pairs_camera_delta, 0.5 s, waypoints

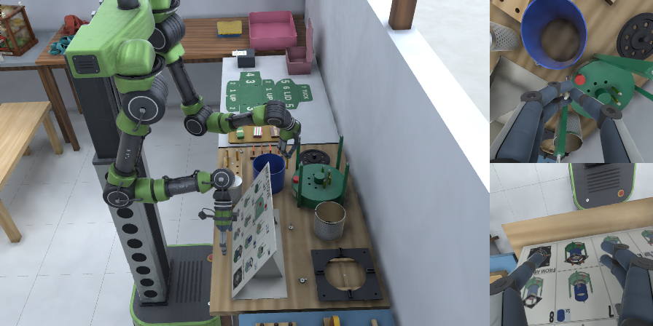R -68 268 1518, 4 76 65, 6 -65 76, 87, tips 0 -53 146, 12 52 147, -12 52 147. L 179 -40 1748, 2 75 66, 88 -33 35, 0, tips 0 5 145, 12 -6 147, -12 -5 146. Base. Camera 1327, -4 -76 -65

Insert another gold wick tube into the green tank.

R: position x=+0 y=+0 z=+0 grip=+1 thumb thumb_x=+0 thumb_y=+0 thumb_z=+0 index index_x=+0 index_y=+1 index_z=+0 middle middle_x=+0 middle_y=+1 middle_z=+0 | L: position x=+120 y=+67 z=-8 rotation rx=+0.1 ry=+1.1 rz=+0.4 thumb thumb_x=+0 thumb_y=-2 thumb_z=-1 index index_x=+0 index_y=+3 index_z=-1 middle middle_x=+0 middle_y=+2 middle_z=-1 | base forward=+0 left=+0 turn_left=+0.0
